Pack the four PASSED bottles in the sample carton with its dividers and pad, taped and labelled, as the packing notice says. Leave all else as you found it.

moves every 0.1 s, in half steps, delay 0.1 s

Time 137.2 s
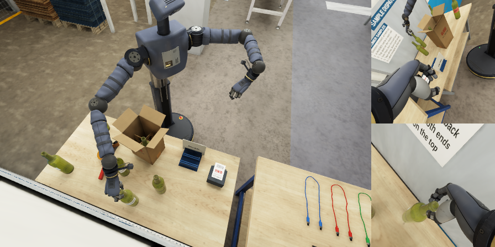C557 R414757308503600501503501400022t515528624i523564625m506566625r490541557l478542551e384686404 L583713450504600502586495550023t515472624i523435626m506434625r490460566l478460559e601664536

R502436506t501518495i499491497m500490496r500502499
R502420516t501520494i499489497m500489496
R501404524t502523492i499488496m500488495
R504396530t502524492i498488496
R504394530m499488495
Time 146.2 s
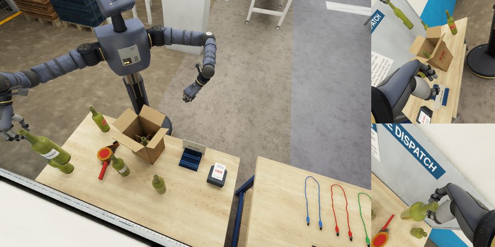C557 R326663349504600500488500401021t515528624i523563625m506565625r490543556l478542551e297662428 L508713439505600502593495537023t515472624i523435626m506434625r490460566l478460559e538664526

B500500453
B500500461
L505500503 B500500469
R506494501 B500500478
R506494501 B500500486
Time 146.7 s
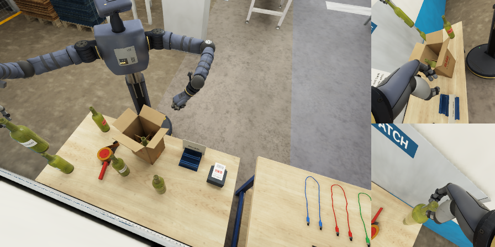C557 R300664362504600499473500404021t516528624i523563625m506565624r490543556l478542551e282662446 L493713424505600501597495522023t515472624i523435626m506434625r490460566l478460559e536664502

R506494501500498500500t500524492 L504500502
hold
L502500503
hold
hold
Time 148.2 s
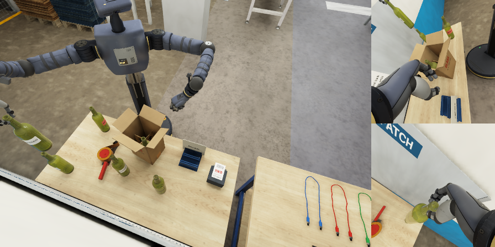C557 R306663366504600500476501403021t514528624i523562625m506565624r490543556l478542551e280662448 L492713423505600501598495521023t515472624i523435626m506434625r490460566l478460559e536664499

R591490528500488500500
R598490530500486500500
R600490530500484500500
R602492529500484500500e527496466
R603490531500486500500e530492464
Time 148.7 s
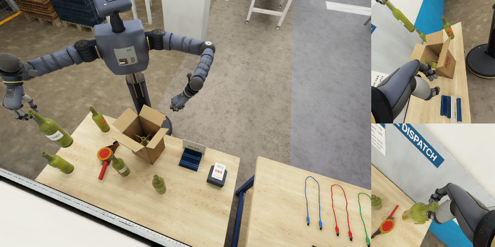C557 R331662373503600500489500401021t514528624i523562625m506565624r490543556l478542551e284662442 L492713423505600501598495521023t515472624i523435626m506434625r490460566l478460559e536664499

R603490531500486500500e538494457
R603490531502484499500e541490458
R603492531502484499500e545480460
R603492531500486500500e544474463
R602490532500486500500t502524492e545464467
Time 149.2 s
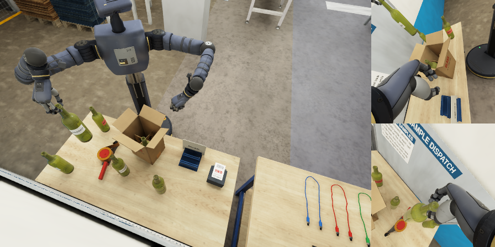C557 R359661381503600500502500400021t514528624i523562625m506565624r490543556l478542551e295659432 L492713423505600501598495521023t515472624i523435626m506434625r490460566l478460559e536664499

R600490530500486500500e542458472
R600492530500484500500e549460472
R602492532500484500500e562468466
R603492531500486500500e565466469
R602492529500486497500e563462476
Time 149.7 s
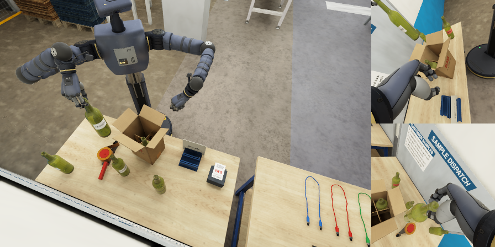C557 R387659389503600501516500401021t514528624i523562625m506565624r490543556l478542551e309650423 L492713423505600501598495521023t515472624i523435626m506434625r490460566l478460559e536664499

R600492530499486498500e568468477
R602492532500484500500e577478475
R602494532500484500500e582482478
R600494530500486500500e583482483
R600496530500486500500e584484487
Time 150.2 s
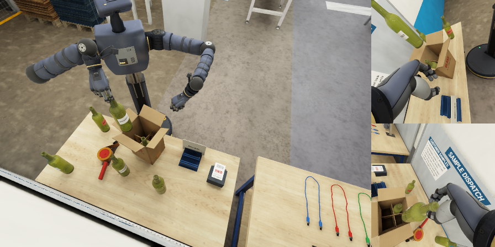C557 R415658397503600501530500405021t514528624i523562625m506565624r490543556l478542551e329642416 L492713423505600501598495521023t515472624i523435626m506434625r490460566l478460559e536664499

R596504529499486498500e578490492
R587514526499488498500e569500494
R571522523499490498500e558504495
R555528518500492500500t503524492m500487495
R536530513
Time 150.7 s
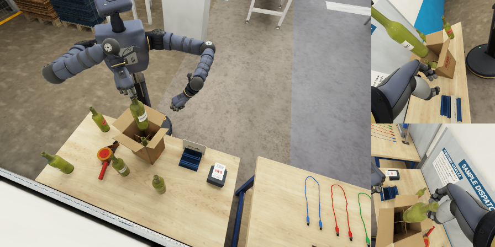C557 R438663404503600501541500409021t514528624i523562625m506565624r490543556l478542551e349640414 L492713423505600501598495521023t515472624i523435626m506434625r490460566l478460559e536664499

R521530511500498497500
R511522507499498498500
R502514503
hold
R498498501
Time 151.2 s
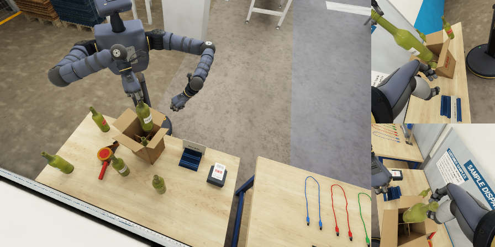C557 R443670406503600502542500409021t515528624i523562625m506566625r490543556l478542551e354644413 L492713423505600501598495521023t515472624i523435626m506434625r490460566l478460559e536664499

hold
hold
hold
hold
R496496501
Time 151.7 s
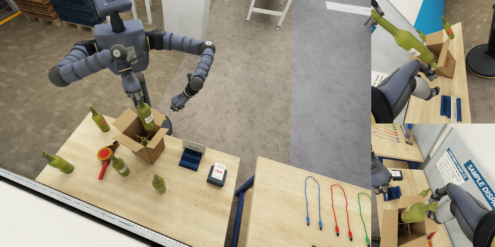C557 R443670406503600501542500409021t515528624i523562625m506566625r490543556l478542551e354644413 L492713423505600501598495521023t515472624i523435626m506434625r490460566l478460559e536664499

R493496501
hold
hold
hold
R502516503
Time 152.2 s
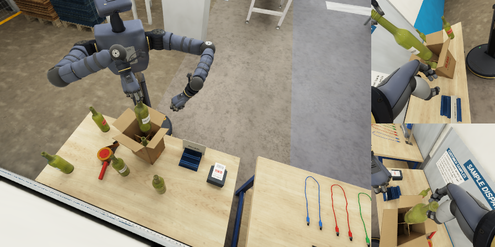C557 R442670405503600501542500409021t515528624i523562625m506566625r490543556l478542551e353644413 L492713423505600501598495521023t515472624i523435626m506434625r490460566l478460559e536664499

R507540505500500497500
R508558507
R508566507
R511568507e503532495
R512566509e508528497
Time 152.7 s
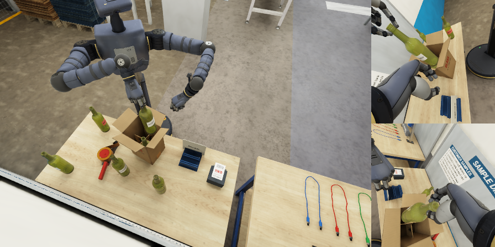C557 R444684407504600502542500409021t515528624i523562625m506566625r490543556l478542551e353651411 L492713423505600501598495521023t515472624i523435626m506434625r490460566l478460559e536664499

R513562510e508530497
R512560509e508534497
R509554505e506528498
R505546503e504522499
R501540502e499522498
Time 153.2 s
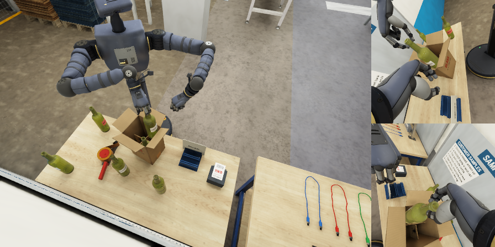C557 R447701408504600502542500409021t515528624i523562625m506566625r490543556l478542551e356659411 L492713423505600501598495521023t515472624i523435626m506434625r490460566l478460559e536664499

R498538501e496524498
R497542502e496522498
R497550502e497526500 Le502504499
R494564499e496536501
R495578497e494544502
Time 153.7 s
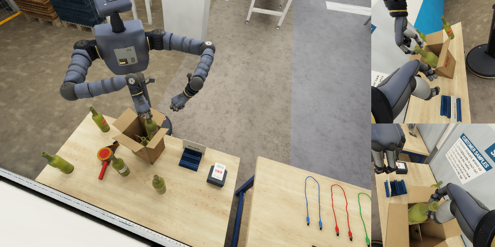C557 R447714408504600502542500409021t515528624i523562625m506566625r490543556l478542551e355666410 L492713423505600501598495521023t515472624i523435626m506434625r490460566l478460559e536664499

R493588498e492548503
R492586499e494546505
R490578500e492544506
R490568500e492536506
R493564501e495532507
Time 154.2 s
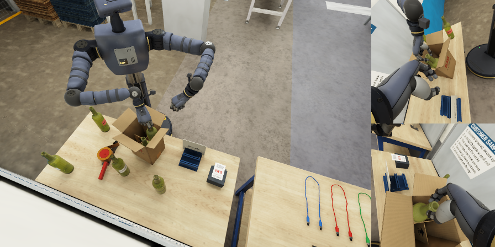C557 R445737408504600502542500409021t515528624i523562625m506566625r490543556l478542551e354679411 L492713423505600501598495521023t515472624i523435626m506434625r490460566l478460559e536664499

R493560501e495532507
R496550501e498528507
R497540500e499522506
R498534501e504516505
R500528503
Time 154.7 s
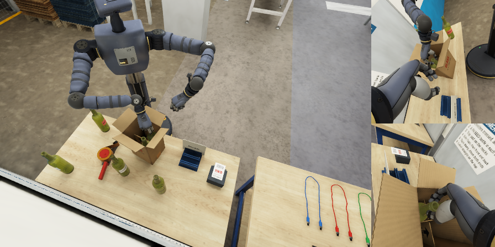C557 R444752407504600502542500409021t515528624i523562625m506566625r490543556l478542551e353687413 L492713423505600501598495521023t515472624i523435626m506434625r490460566l478460559e536664499

R501514502
hold
hold
hold
R499502498t501513497i499495499m500493497
Rt501500500i500499500m500499500
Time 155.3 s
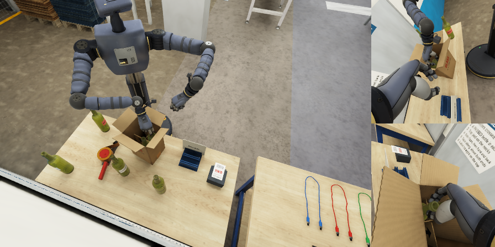C557 R444755408504600502542500409021t515528624i523562625m506566625r490543556l478542551e353689414 L492713423505600501598495521023t515472624i523435626m506434625r490460566l478460559e536664499

R498500501t500499500i500501500m500501500
Rt500498500i500503500m500503500
Rt500497500i500504500m500504500
Rt500493500i500509500m500508500r500499502l500499501
Rt500488500i500515500m500513501r500496504l500498504
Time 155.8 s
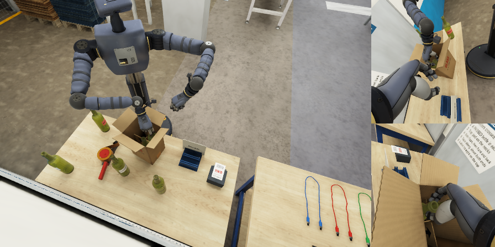C557 R444755407504600502542500409030t515523625i523567625m506570625r490543556l478542551e353689414 L492713423505600501598495521023t515472624i523435626m506434625r490460566l478460559e536664499

Ri500512500m500509500r500499505l500499503
Rm500505500r500499503l501499506
Rt500498500r500501504l501499504
Rl501499504
Rr500500503
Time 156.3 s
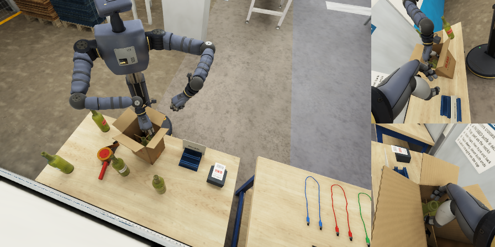C557 R444755407504600502542500409053t515513625i523580625m506580625r490541563l479539558e353689414 L492713423505600501598495521023t515472624i523435626m506434625r490460566l478460559e536664499

hold
R500498500r500500502
Rr500499501
R500498500r500499501
R500498500
hold
R499488498
R499472498
R498458497
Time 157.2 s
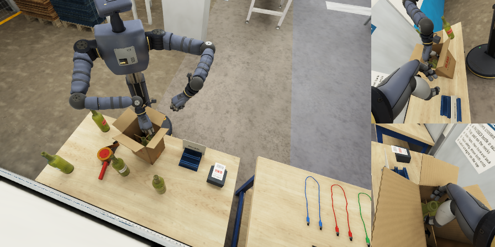C557 R444754407504600502542500409053t515512625i523580625m506580625r490540566l479539560e353689414 L492713423505600501598495521023t515472624i523435626m506434625r490460566l478460559e536664499

R495448497
R491434495e487460490
R487416490e483446488
R474414480e470446491
R457422465500498503500e452450494
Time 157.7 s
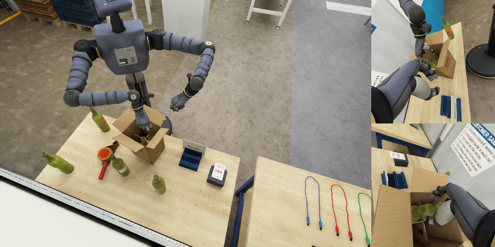C557 R442738406505600501542499409053t515512625i523580625m506580625r490540566l479539560e350679411 L492713423505600501598495521023t515472624i523435626m506434625r490460566l478460559e536664499

R439444449498498507500e440458499
R428472434496498508500e432474505
R423494428496496508500e429486510
R422500427496496508500e431490513
R422502429495496509500e440488514
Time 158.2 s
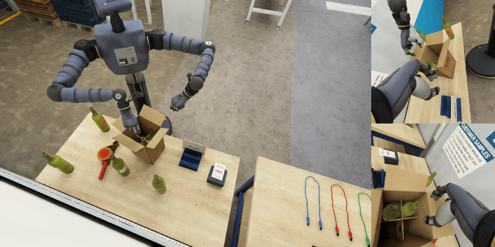C557 R426726391499600499544500410053t515512625i523580625m506580625r490540566l479539560e334670412 L492713423505600501598495521023t515472624i523435626m506434625r490460566l478460559e536664499

R422500429495496509500
R422502429495496509500
R422506429495496509500
R423516431495498509500
R426526431496498508500e470502514
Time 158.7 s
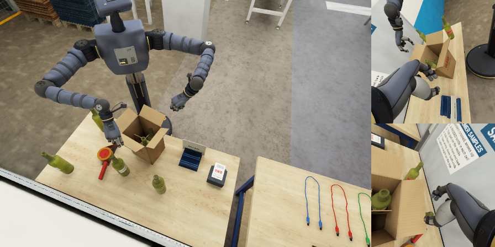C557 R404726372491599494548500412053t515512625i523580625m506580625r490540566l479539560e319668416 L492713423505600501598495521023t515472624i523435626m506434625r490460566l478460559e536664499

R437544443496496508500e476506511
R456564461
R475568479
R491556489498500501500
R499538498
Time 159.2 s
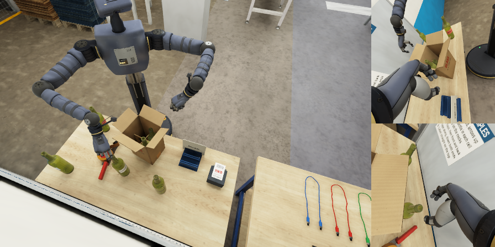C557 R389739358486599492550500413053t515512625i523580625m506580625r490540566l479539560e314672419 L492713423505600501598495521023t515472624i523435626m506434625r490460566l478460559e536664499

hold
hold
hold
R502514503t500505500i500495500m500495500
R504532505
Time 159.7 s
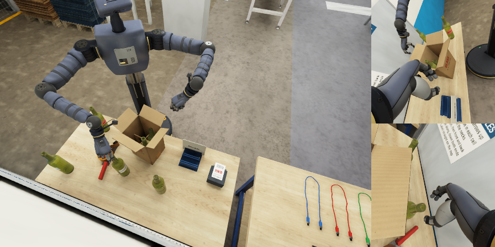C557 R389744358485599491550500413053t515512625i523580625m506580625r490540566l479539560e315675419 L492713423505600501598495521023t515472624i523435626m506434625r490460566l478460559e536664499

R504544505t500505500i500495500m500495500
R501544502t500505500i500495500m500495500
R498540501t500504500i500495500m500495500e507512499
R498532501t500504500i500495500m500495500
R500516500t500505500i500495500m500495500
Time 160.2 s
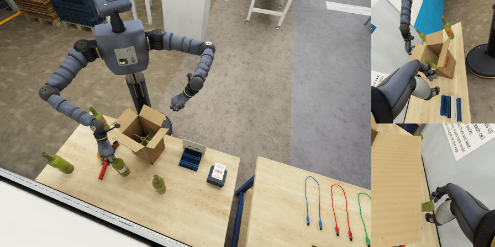C557 R390755359485599492550500413037t515520625i523572626m506572625r490540566l479539560e317680419 L492713423505600501598495521023t515472624i523435626m506434625r490460566l478460559e536664499

Rt500505500i500495500m500495500
Rt500505500i500495500m500495500
Rt499505500i500494500m500495500
Rt500501500i500499500m500495500
Rm500495500
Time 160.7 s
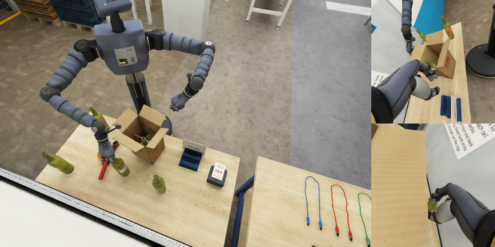C557 R390757359485599491550500413025t515525625i524566626m506564626r490540566l479539560e317680419 L492713423505600501598495521023t515472624i523435626m506434625r490460566l478460559e536664499

Rt501512497i499493498m500497498r500500499l500500499
Rt501521494i499488497m500494497r500500497l500500497
Rt501521494m500493497l501500497
Ri498488497m499492497r500500497
Rr500500497l501501497
R501492502t503519495
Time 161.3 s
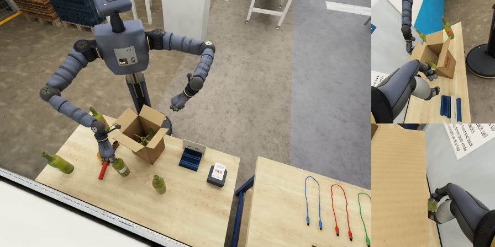C557 R390757359485599491550500413022t514527624i524565626m506562625r490540562l479539556e317680419 L492713423505600501598495521023t515472624i523435626m506434625r490460566l478460559e536664499

R500484500m500493497r500500497l500500498
R500470500t503521494i498487496r500501497l500500498
R500456500t502523492i498485495m500492496l500500498
R501436502t502525491i498484494m500491495r500501498l500501498
R501422502t502526490i498483494
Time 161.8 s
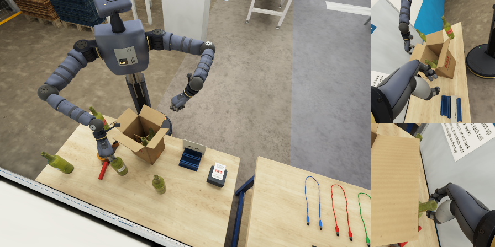C557 R390751359485599492550500413021t515528624i524565626m506561625r490541558l479540553e316678419 L492713423505600501598495521023t515472624i523435626m506434625r490460566l478460559e536664499

R500410500500498500500t502526491m500491496r499501499l500501499e486454501
R500404500r499501499l500501499
R501396502500498500500
R501392502
R501390502500498500500t504526491r500502499l500501500
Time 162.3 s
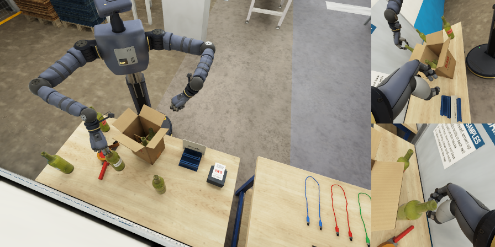C557 R390726359485599491551500414020t514528624i525565626m506561625r490542556l478541551e312668419 L492713423505600501598495521023t515472624i523435626m506434625r490460566l478460559e536664499

R500388503500498500500e495452504
R500390503500496500500e500452503
R501390502e502454503
R501390502e507456502
R501388502500498500500e510454503
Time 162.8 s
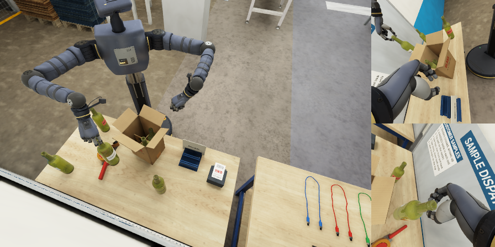C557 R390697359486599490553499415020t514528624i526565626m506561625r490543556l478542551e311656420 L492713423505600501598495521023t515472624i523435626m506434625r490460566l478460559e536664499

R504390505e514454502
R506392511500498500500e518454501
R510398520501496502500t505526491i496483494
R518404529
R529418543500498500500
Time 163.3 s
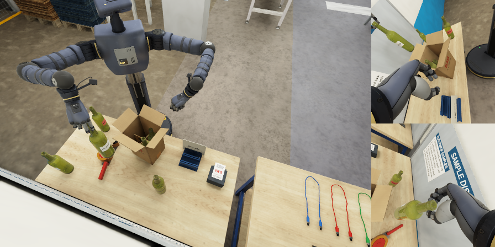C557 R391669361486599491555500416020t515528624i525565626m506561624r490543556l478542551e315644421 L492713423505600501598495521023t515472624i523435626m506434625r490460566l478460559e536664499

R537434557500498500500
R546452571500496500500
R552468582e521468504
R555486586500498500500e522470503
R556498588500498500500e527476499
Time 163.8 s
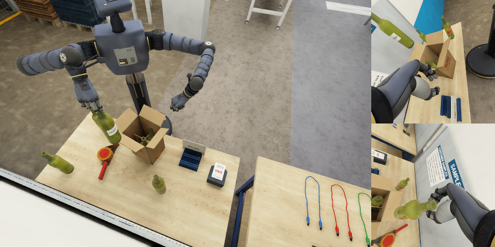C557 R403655379486598490557500418020t516528624i525565626m506561624r490543556l478542551e321635421 L492713423505600501598495521023t515472624i523435626m506434625r490460566l478460559e536664499

R553512583e528484496
R545524574500498500500m500493497e528490496
R536532558
R526534546
R515534532
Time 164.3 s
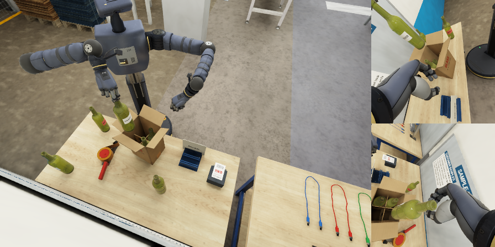C557 R416662398486598489558499419020t516528624i525565626m506561625r490543556l478542551e328631420 L492713423505600501598495521023t515472624i523435626m506434625r490460566l478460559e536664499

R506534518
R501524507
R498514501502498499500
hold
R498500501
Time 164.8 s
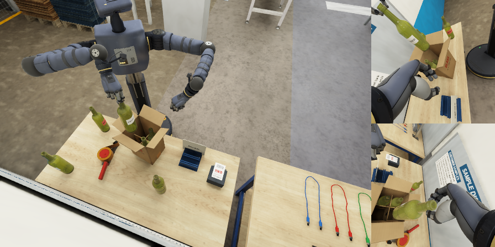C557 R417669402487599490559500419020t516528624i525565626m506561625r490543556l478542551e329634419 L492713423505600501598495521023t515472624i523435626m506434625r490460566l478460559e536664499

hold
hold
R498514501502500499500
R497534500502500496500t502526491i496482494
R495552497501500494500
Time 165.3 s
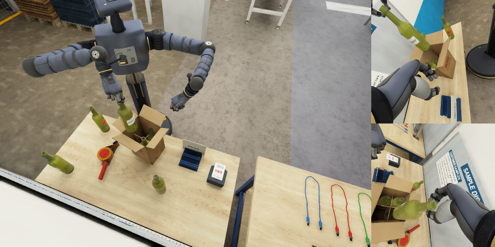C557 R417672402487599491559500419020t516528624i525565626m506561625r490543556l478542551e328635419 L492713423505600501598495521023t515472624i523435626m506434625r490460566l478460559e536664499

R493560495501500494500e483530495
R491562495e482528496
R489558496e483532495
R488558497e485530497
R489556496e488528497
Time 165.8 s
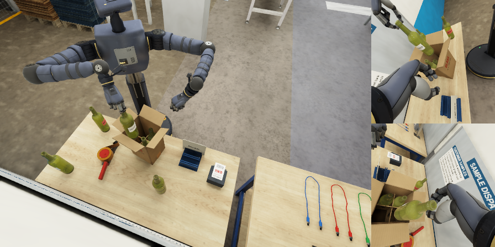C557 R415689400490599491559498419021t516528624i523566626m506561625r490543556l478542551e324644417 L492713423505600501598495521023t515472624i523435626m506434625r490460566l478460559e536664499

R491546495e490526497
R492534496e492518499
R494518499e493508501
hold
Rt501526491i498482494
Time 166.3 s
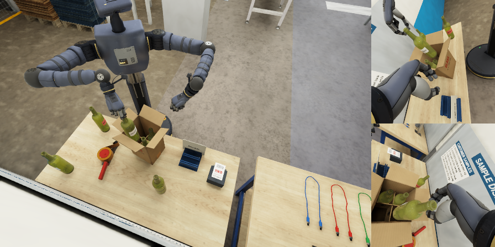C557 R413699399490599491559499419021t516528624i523566626m506561625r490543556l478542551e321650417 L492713423505600501598495521023t515472624i523435626m506434625r490460566l478460559e536664499

hold
hold
R500500500
R500506500
R500508503
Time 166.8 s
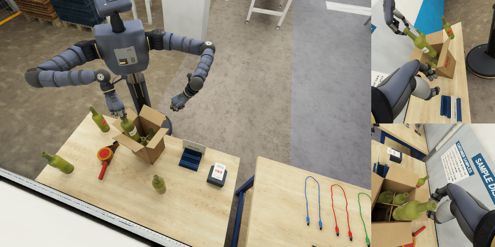C557 R413699399490599491559498419021t515528624i524566626m506561625r490543556l478542551e321650417 L492713423505600501598495521023t515472624i523435626m506434625r490460566l478460559e536664499

R500508503
R500508503
R500508500
R500506500
R498506501
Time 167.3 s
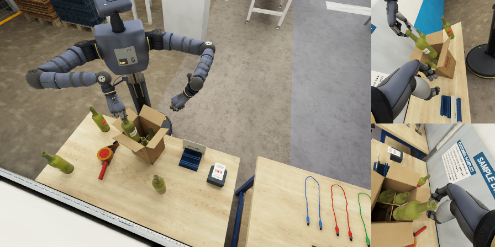C557 R413703399490599491559499419021t515528624i524566626m506561625r490543556l478542551e322651416 L492713423505600501598495521023t515472624i523435626m506434625r490460566l478460559e536664499

R500508503
R500508503
R500508500
R500508500
R498508501
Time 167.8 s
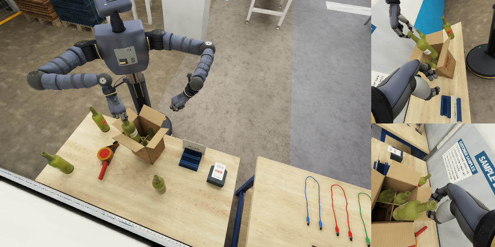C557 R413706399490599491559499419021t515528624i524566626m506561625r490543556l478542551e322653416 L492713423505600501598495521023t515472624i523435626m506434625r490460566l478460559e536664499

R500508503
R500508500
R500508500
R500508503
R500508503
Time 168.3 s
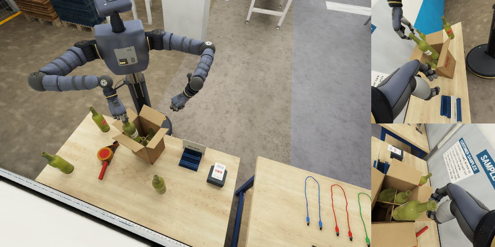C557 R413709399490599491559499419021t515528624i524566626m506561625r490543556l478542551e322655416 L492713423505600501598495521023t515472624i523435626m506434625r490460566l478460559e536664499

R500508500
R500506500
R498504501
R500500503
hold
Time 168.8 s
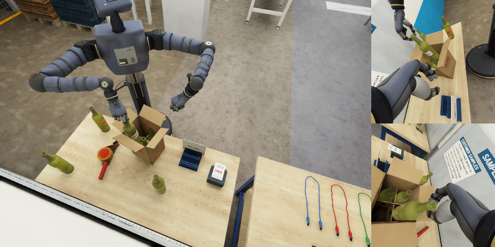C557 R413711399490599491559499419021t514528624i524566626m506561625r490543556l478542551e322656415 L492713423505600501598495521023t515472624i523435626m506434625r490460566l478460559e536664499

hold
R501514502
R501536502e500514497
R501560502e502526496
R501572502e509536495
R502582503e509544495 Le501498502
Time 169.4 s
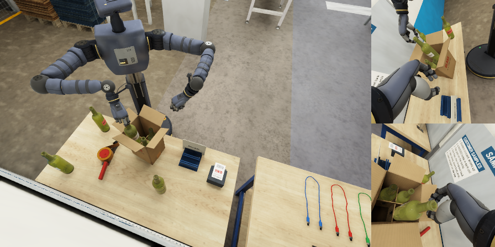C557 R413719399490599491559498419021t514528624i524566626m506561625r490543556l478542551e323660415 L492713423505600501598495521023t515472624i523435626m506434625r490460566l478460559e536664499

R502582503e510544497
R501580504e507548499
R501574502e508546501
R500562503e508536501
R501544502e506524501
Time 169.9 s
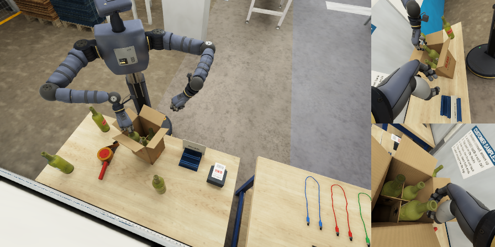C557 R414742399490599491559499419021t514528624i524566626m506561625r490543556l478542551e325673414 L492713423505600501598495521023t515472624i523435626m506434625r490460566l478460559e536664499

R501534502e506518501
R500532503e504520502
R500530503t504525491i498481493e504518502
R501526502e504516502
R500514500e506508501
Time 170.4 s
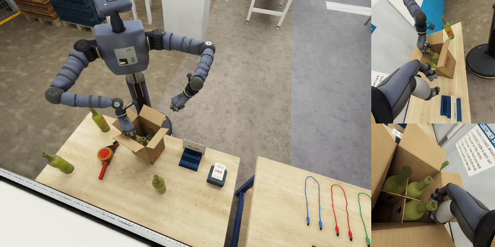C557 R414753400490599491559499419020t514528624i524565626m506561625r490543556l478542551e327679415 L492713423505600501598495521023t515472624i523435626m506434625r490460566l478460559e536664499

hold
hold
hold
R498500501t503520494i496486495m500495498
Rt501507499i499495499m500498500
Rt500499500i500501500m500501500
